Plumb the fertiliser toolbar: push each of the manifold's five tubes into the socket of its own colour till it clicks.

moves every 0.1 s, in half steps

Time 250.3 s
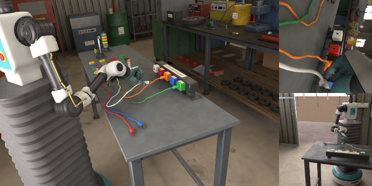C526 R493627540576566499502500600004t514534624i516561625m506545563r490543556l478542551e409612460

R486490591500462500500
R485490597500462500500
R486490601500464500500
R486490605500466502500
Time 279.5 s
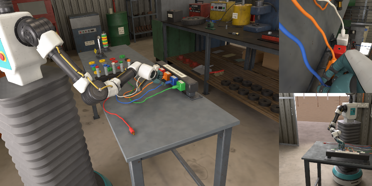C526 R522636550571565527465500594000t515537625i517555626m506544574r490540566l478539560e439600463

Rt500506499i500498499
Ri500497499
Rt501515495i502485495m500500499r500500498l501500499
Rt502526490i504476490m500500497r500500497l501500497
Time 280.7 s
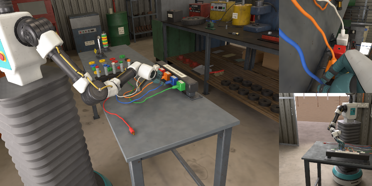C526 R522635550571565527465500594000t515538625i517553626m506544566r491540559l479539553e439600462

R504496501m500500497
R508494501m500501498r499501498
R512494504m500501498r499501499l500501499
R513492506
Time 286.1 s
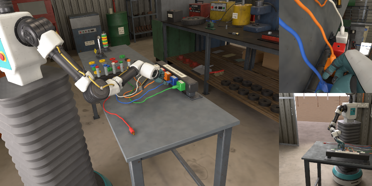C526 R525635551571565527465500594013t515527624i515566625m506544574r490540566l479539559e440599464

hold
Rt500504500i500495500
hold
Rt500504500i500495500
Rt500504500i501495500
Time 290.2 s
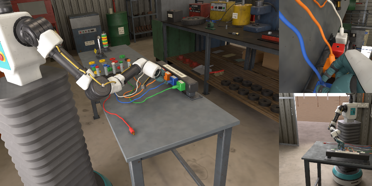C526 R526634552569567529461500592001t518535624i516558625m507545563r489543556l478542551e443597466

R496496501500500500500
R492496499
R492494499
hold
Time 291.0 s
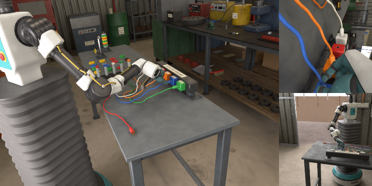C526 R526634551569567529461500592002t517534624i516558625m507545563r489543556l478542551e443598465

R498494500t500496500i499504500
R490484498t499492500i499508500m500500502r500499502l500499501
R481472491i499508500m500497504r501497503l501497503
R465462476500506500500t499495500i500505500m500500505r500498506l500499504
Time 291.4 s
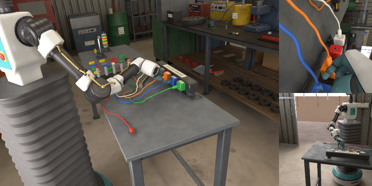C526 R523630550569567529461500592013t516527624i515567625m507543566r490540558l478540553e442598462

R454456458500514500500m500498505r500499504l501499503
R445464439500526500500t499500500m499500507r500500503l501499506
R445476425500534500500t499500501r500500502
R449490423500538500500m500501504r500500502
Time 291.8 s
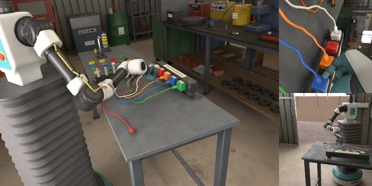C526 R514625538572567517477500597014t515526624i515567625m506543572r490540563l479539558e437596445

R455498424500540500500r500500502
R460502429500540500500r500500502
R464504434500538502500m500500501r500500502
R464502436500540502500
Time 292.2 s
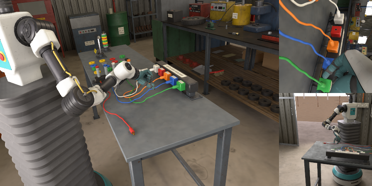C526 R504625520573568494508500600014t515526625i515567625m507543574r490540565l479539559e431592431

R465502438500540500500
R467502438500540500500
R469502438500538500500
R469502440500538500500
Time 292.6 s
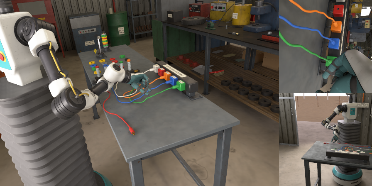C526 R497626505569568475535499594014t515526625i515567625m507543574r490540566l479539559e424590424

R469504440500540500500
R469504440500540502500
R467502438498540502500
R467502436498538500500
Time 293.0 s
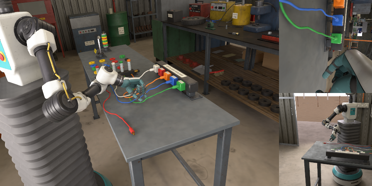C526 R490627491558569456561499579014t515526625i515567625m507543574r490540566l479539559e418590421

R467502436500538500500
R467504436500538502500
R468504432498540502500
R467506428498540502500
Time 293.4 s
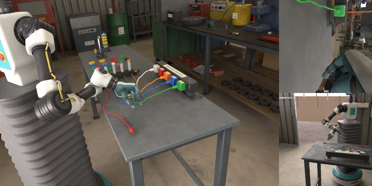C526 R483628476543569442580500559014t515526625i515567625m507543574r490540566l479539559e413588416

R465508428498538500500
R466518434500534500500
R470528443500528500500
R480536460498522502500
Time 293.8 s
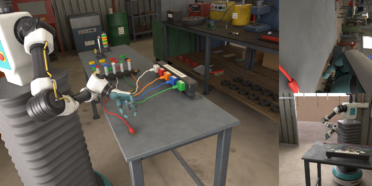C526 R476633461529569434592500540014t515526625i515567625m507543574r490540566l479539559e410583411

R489540478498516502500
R495536493
R498526502
R499512504
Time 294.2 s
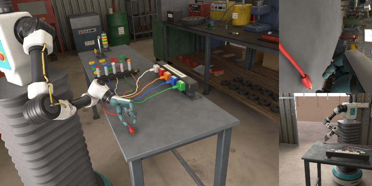C526 R475640459525569432594501535014t515526625i515567625m507543574r490540566l479539559e404589414

hold
hold
hold
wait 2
R501498504
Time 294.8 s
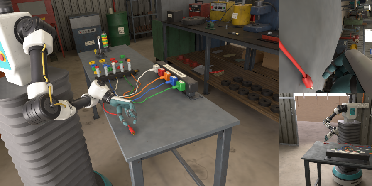C526 R475641459525569432594501535014t515526625i515567625m507543574r490540566l479539559e403589414

R503498507
hold
hold
hold
R497512504
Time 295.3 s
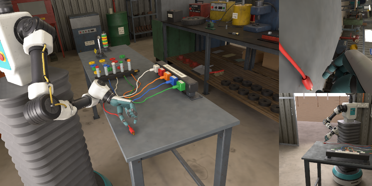C526 R475641459525569432594501535014t515526625i515567625m507543574r490540566l479539559e404589415

R495528503
R495534503500500498500
R495532503
R497524504
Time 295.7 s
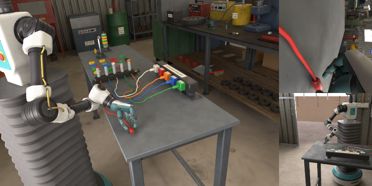C526 R475647460525569432594500535014t515526625i515567625m507543574r490540566l479539559e398593418

R497516504
R499508504
hold
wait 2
Rt501506500i500496501
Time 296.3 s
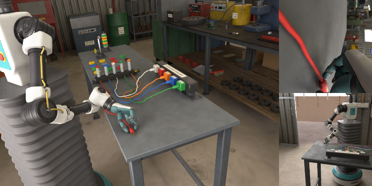C526 R474650460525569432594500535014t515526625i515567625m507543574r490540566l479539559e397594420

Rt500506500
Rt500506500i500495500
Rt500505500i500492500
Rt500505500
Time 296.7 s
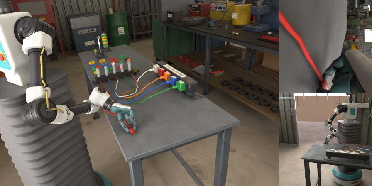C526 R474650460525569433594500535006t515532625i515563626m507543574r490540566l479539559e397594420

Rt501504499i501495499
Rt501512496i502489495m500500498r500501498l500501498
Rt502515494i503485494m500500497r500500497l501500497
R500488502t501509497i502491497m500500497r500500497l501500497
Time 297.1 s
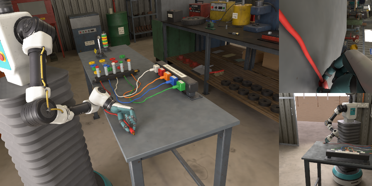C526 R474650460525569432594500535004t515533625i515561626m507544573r490540565l479539558e397594420

R499468504500498500500i501491497m500500497r500500497l501500497
R500444512500490500500m500500497r500500497
R502426527500478500500m500500497r500500497l500500498
R502424549500470500500m500500497r500500497l500500498
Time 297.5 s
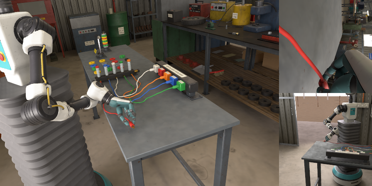C526 R475642461529569434592500539004t515533624i515561625m507544569r490540561l479539555e402589414

R505440572500464500500
R507462584500462500500m500500497r500501498l500501498
R508476588500462500500t501510497i502490497m500500497r500501498
R509486586500460500500m500500497
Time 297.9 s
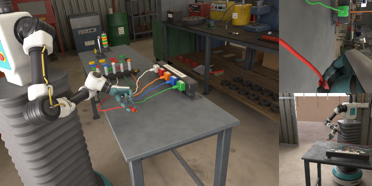C526 R477631478547569445576500565004t515533624i515561625m507544566r490541558l479540552e401592418

R507490582500460500500t501512496i502488496m500501497r500501499l500501499
R508492580500460500500t501514495i502486495
R508492578500460500500t501516495i502484495r499501499l500501499
R508492576500460500500t502518494i503482494r499501499l500501499
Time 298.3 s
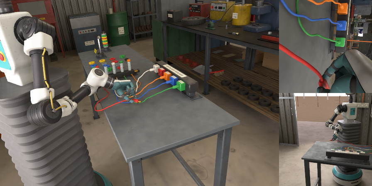C526 R479629493559569458558500582004t515534624i516561625m507545563r490541557l478541552e399599425

R508492576500460500500t502519493i503481493r499501499
R508492576502462502500r500501499
R508492576502462502500
R509492574500460500500r500501500
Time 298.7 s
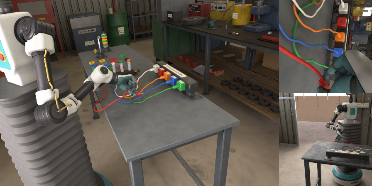C526 R482628512569570479529500596004t515534624i515561625m507545563r490542556l478542551e402603432

R510492577500460500500
R510492578500460500500
R512490581500460500500
R511490583500462500500
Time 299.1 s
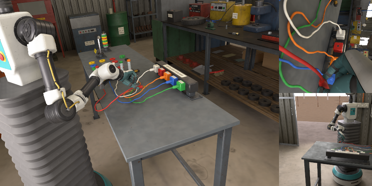C526 R484627529572569500500500600004t515534624i515561625m507545563r490543556l478542551e408607441

R513490587500462502500
R512490593502460502500
R515488599502460500500
R516490604500468500500
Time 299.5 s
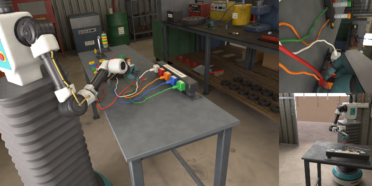C526 R487625549569569520472500596004t515534624i515561625m507545563r490543556l478542551e416610456

R515488610500478500500
R515488614500488500500
R517490610
R525492601
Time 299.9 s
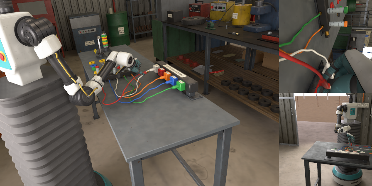C526 R491624569567569527462500593004t515534624i515561625m507545563r490543556l478542551e418611484

R534496582
R541498561
R542502541
R536502526
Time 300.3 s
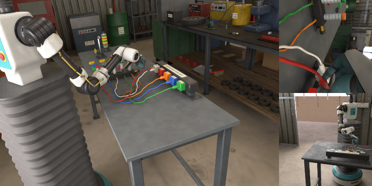C526 R500624587567570527462501593004t515534624i515561625m507545563r490543556l478542551e423605499

R528502515
R515500506t503516495i503483494
Rt502510497i502489496
Rt502508498i502491497
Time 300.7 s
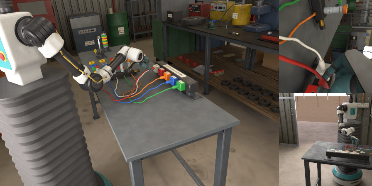C526 R504625589567570527462500593004t515534624i516561625m507545563r490543556l478542551e426603501

Ri501491497
hold
hold
hold
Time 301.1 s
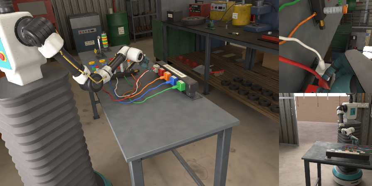C526 R504625589567569527462500593005t515533624i515561625m507545563r490543556l478542551e426603501

R496496497
hold
R496496497
hold
hold
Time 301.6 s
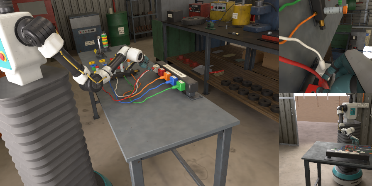C526 R504625588567569527462500593005t515533624i515561625m507545563r490543556l478542551e426603501

R500508502499500504500
R504520503499502506500
R508528503497504506500
R508530503497504508500
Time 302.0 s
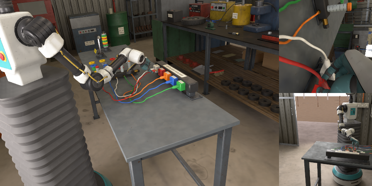C526 R506630589564573525464500593005t515533624i515561625m507545563r490543556l478542551e427602502

R507526505497504508500
R507520505
R507512505500502502500
R510504504
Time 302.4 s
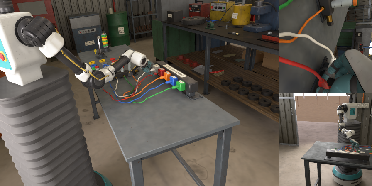C526 R507635590562575523466500594005t515533624i515561625m507545563r490543556l478542551e429601504

R512498504t500510497
R510496504
R509496505
R509494505
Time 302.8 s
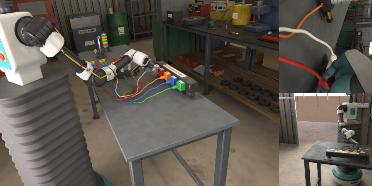C526 R510635591562575523466500594005t515533624i515561625m507545563r490543556l478542551e431599506

R506496503
Rt500511497i502490497
Rt500513496i502488496
Rt500515495i502486495
Rt501521492i503480492
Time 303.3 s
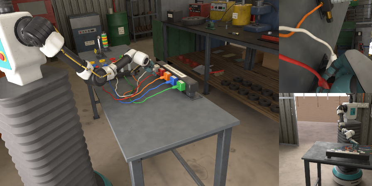C526 R511635591562575523466500594004t516533624i516561625m507545563r490543556l478542551e432598506

R506494501500498498500t503532485i506470485m500500501r500500501l501500501
R512492502500496498500t504539479i508463479
R516490500500494500500
R520490501500494498500r500500499
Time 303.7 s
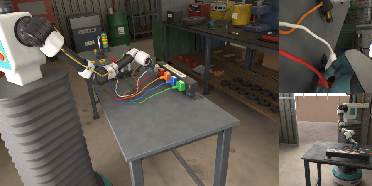C526 R513634591561575525463500593002t517535624i516561625m507545563r490543557l479542552e434597507

R520492503500494498500t503537480m500500499l500500499
R522490503500494498500
R524490504
R526492504500498498500
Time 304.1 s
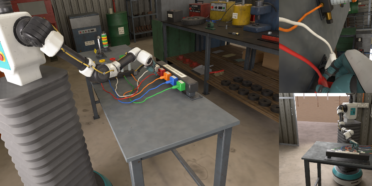C526 R513634592560576527459500591002t519536623i516561625m507545563r490543556l478542551e436594507

R526492502501498496500
R528492502501498496500t502536480
R528492504501498496500
R522490503
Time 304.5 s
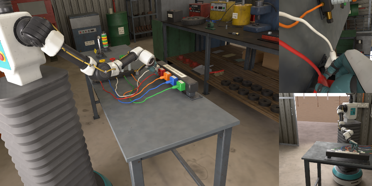C526 R515634592559576528457500590001t521537623i516562625m507545562r490543556l478542551e438593508

R520490503501500496500
hold
hold
R510492502500500498500
R500494500500500500500
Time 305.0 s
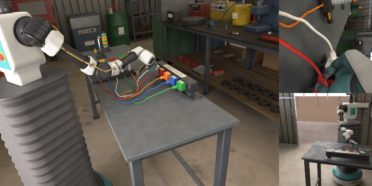C526 R515634592558576529455500590001t521538623i516563625m507545562r490543556l478542551e439592508

R494496499
R490496496
hold
R492494497500500500500t501532484i508463481
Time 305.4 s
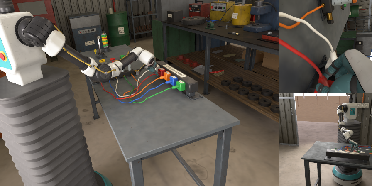C526 R515635592558576529456500590001t520538623i515563625m507545562r490543556l478542551e438594507

Rt501528486i507466483
Rt501530485i507465482
Rt500525489i505471488
R496496499t500509497i502490497
Rt500499500i500501500
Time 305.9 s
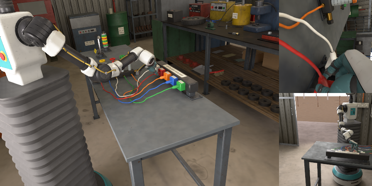C526 R515634592558576529456500590002t520537623i516563626m507545562r490543556l478542551e438594507

R496496499t500497500i499503500
R496496499t500495500i499504500
R490486496t498483500i500513499m500499505r500500503l500498504
R483474493t497484501i500511500m500499506r500499504l500499503
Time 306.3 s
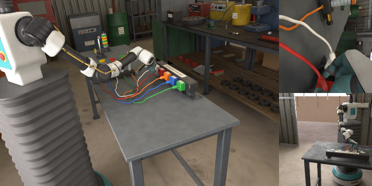C526 R514633591558576529456500590017t519526624i515573625m507544565r490543557l478541553e438594507

R471460489t496489501i500506500m500500506r500498507l501498506
R460448486m499500506r500499504l500499503
R448440482m499500506r500501503l500500503
R443436479r500500502l500500502
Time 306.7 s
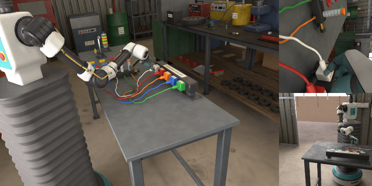C526 R507624589558576529456500590026t516519624i515576626m506544572r490541563l478540557e433599502

R445442479m500500502
R450450482
R458462485r500500502l501500501
R463468488r500500502
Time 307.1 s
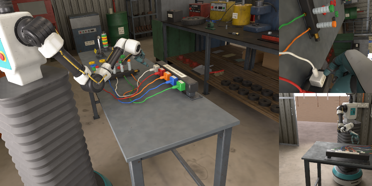C526 R495613584558576529456500590026t515519624i515576626m506543574r490541565l479539559e428603499

R473474492r500499501
R481482493r500499501l500500501
hold
hold
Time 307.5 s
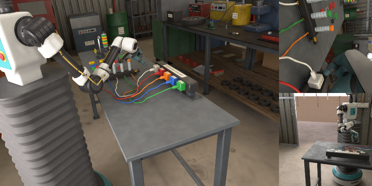C526 R492611583558576529456500590026t515519624i515576626m506543574r490540566l479539560e427604498

R498496500
hold
hold
hold
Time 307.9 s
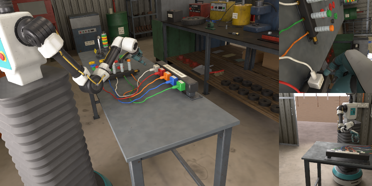C526 R492611583558576529456500590026t515519624i515576626m506543574r490540566l479539560e427604498

hold
hold
hold
hold
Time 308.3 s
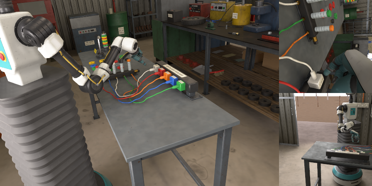C526 R492611583558576529456500590026t515519624i515576626m506543574r490540566l479539560e427604498

done
